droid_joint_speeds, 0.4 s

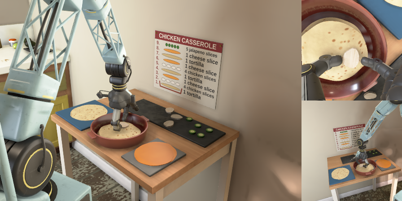R joints -7 28 4 117 -3 29 -2, 649 114 891, 10 3 -99, 96 25 10, 43, tips 0 -34 158, 30 123 157, 0 32 160, -30 125 157. Torso joints 458. Base. Camera -273 -534 1496, 80 44 -40, 49 -87 2

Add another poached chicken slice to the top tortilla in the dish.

[0.02, -0.04, 0.01, -0.02, 0.00, 0.06, -0.03, 0.69, 0.000, -0.002, 0.000, 0.000, 0.000, 0.000, 0.000, 0.003, -0.001, 0.000, 0.000, 0.000, 0.000, 0.000, 0.000, 0.000]
